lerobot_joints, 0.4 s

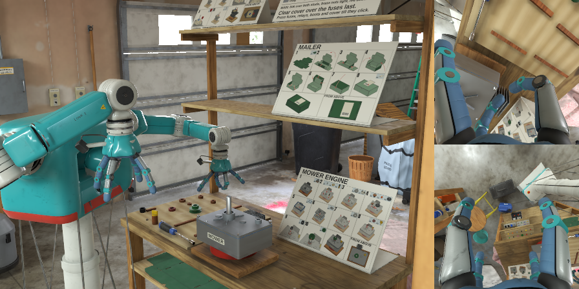R joints 73 75 -39 111 107 -113 -33, 388 -326 443, 0 1 -100, 0 100 1, 126, tips 0 -73 123, 72 0 123, 0 72 123, -72 0 123. L joints 31 76 -34 114 79 -90 -7, 384 409 209, 1 1 -100, -69 73 0, 15, tips 0 14 111, 96 0 109, 0 -14 111, -96 0 108. Torso joints 638. Base. Camera 906 -1187 751, -31 93 -21, 95 32 -2
{"right_j1.pos": 73.2, "right_j2.pos": 75.0, "right_j3.pos": -38.9, "right_j4.pos": 111.1, "right_j5.pos": 106.7, "right_j6.pos": -112.9, "right_j7.pos": -33.1, "right_grip.pos": 100, "right_thumb_x.pos": 0.0, "right_thumb_y.pos": -72.6, "right_thumb_z.pos": 123.2, "right_index_x.pos": 72.4, "right_index_y.pos": 0.0, "right_index_z.pos": 123.3, "right_middle_x.pos": 0.0, "right_middle_y.pos": 72.4, "right_middle_z.pos": 123.3, "right_ring_x.pos": -72.4, "right_ring_y.pos": 0.0, "right_ring_z.pos": 123.3, "left_j1.pos": 31.4, "left_j2.pos": 76.5, "left_j3.pos": -34.1, "left_j4.pos": 114.1, "left_j5.pos": 79.1, "left_j6.pos": -90.3, "left_j7.pos": -6.6, "left_grip.pos": 12, "left_thumb_x.pos": 0.0, "left_thumb_y.pos": 14.5, "left_thumb_z.pos": 110.6, "left_index_x.pos": 95.9, "left_index_y.pos": 0.0, "left_index_z.pos": 108.5, "left_middle_x.pos": 0.0, "left_middle_y.pos": -14.0, "left_middle_z.pos": 110.7, "left_ring_x.pos": -96.1, "left_ring_y.pos": 0.0, "left_ring_z.pos": 108.4, "t1.pos": 638.3, "forward.pos": 0.0, "left.pos": 0.0, "turn_left.pos": 0.0}

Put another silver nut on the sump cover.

{"right_j1.pos": 73.2, "right_j2.pos": 75.0, "right_j3.pos": -38.9, "right_j4.pos": 111.1, "right_j5.pos": 106.6, "right_j6.pos": -112.9, "right_j7.pos": -33.1, "right_grip.pos": 100, "right_thumb_x.pos": 0.0, "right_thumb_y.pos": -72.5, "right_thumb_z.pos": 123.2, "right_index_x.pos": 72.3, "right_index_y.pos": 0.0, "right_index_z.pos": 123.3, "right_middle_x.pos": 0.0, "right_middle_y.pos": 72.3, "right_middle_z.pos": 123.3, "right_ring_x.pos": -72.3, "right_ring_y.pos": 0.0, "right_ring_z.pos": 123.3, "left_j1.pos": 9.7, "left_j2.pos": 93.1, "left_j3.pos": -33.0, "left_j4.pos": 125.7, "left_j5.pos": 78.0, "left_j6.pos": -69.2, "left_j7.pos": -18.7, "left_grip.pos": 12, "left_thumb_x.pos": 0.0, "left_thumb_y.pos": 14.4, "left_thumb_z.pos": 110.5, "left_index_x.pos": 96.6, "left_index_y.pos": 0.0, "left_index_z.pos": 108.0, "left_middle_x.pos": 0.0, "left_middle_y.pos": -14.2, "left_middle_z.pos": 110.7, "left_ring_x.pos": -96.2, "left_ring_y.pos": 0.0, "left_ring_z.pos": 108.3, "t1.pos": 638.5, "forward.pos": 0.0, "left.pos": 0.2, "turn_left.pos": 0.0}
